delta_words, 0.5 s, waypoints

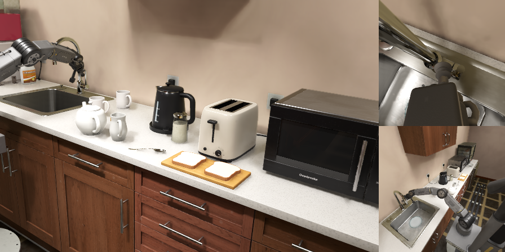R -608 411 2051, -2 62 79, 100 0 2, 40. Base. Camera 1363, 2 32 95, 100 -5 0

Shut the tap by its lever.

R left 10 up 39 near 135 tipnear 7 cw 9 tipleft 1 B500500500
